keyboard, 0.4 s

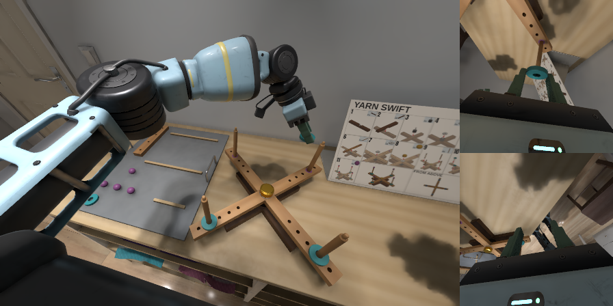R 448 259 92, -21 97 -11, 48 0 -87, 56. L 224 262 362, 58 81 -14, 24 0 97, 41. Base. Head 14 43. Camera 489, 0 68 73, 100 0 0

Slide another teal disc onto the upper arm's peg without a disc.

L> d12 r3 w2 e1 x10
